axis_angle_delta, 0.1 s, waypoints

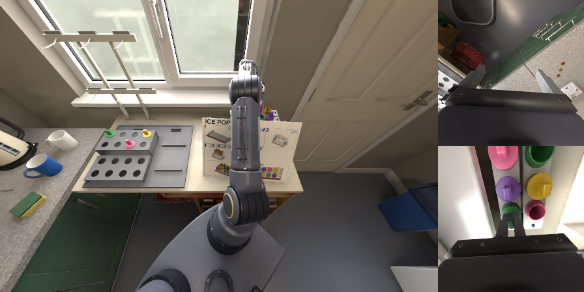R 435 -647 141, 0 0 -100, -71 71 0, 11. L 344 463 322, 0 0 -100, 0 100 0, 110. Base. Head -45 53. Camera 25 -53 689, 43 -43 -80, -70 -71 0

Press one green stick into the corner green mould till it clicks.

right position: 0.0 -0.1 0.0; rotation: 0.34 0.87 -0.34 0.2; gripper: 0.0
left position: 0.0 0.0 0.0; rotation: -0.48 -0.88 0.03 0.1
base: 0.0 0.0 0.0
head: 1.0 -0.3
